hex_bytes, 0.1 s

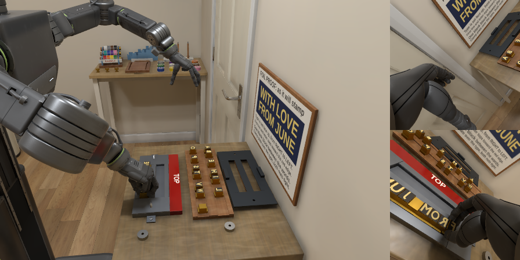R -145 521 611, 0 100 0, 100 0 3, 15, tips 13 26 104, 21 52 105, 5 53 104, -9 36 47, -18 35 42. L -42 342 1031, 0 100 0, -99 0 16, 81, tips 13 10 103, 18 -89 104, 3 -90 105, -11 -90 102, -24 -88 86. Base. Camera 555, 0 47 88, 100 0 0

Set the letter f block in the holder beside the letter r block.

8047FF80C800800800FE5800800800800800800800800800800800800800800800800800800800800800000800800800800800800800800800800800800800800800800800800
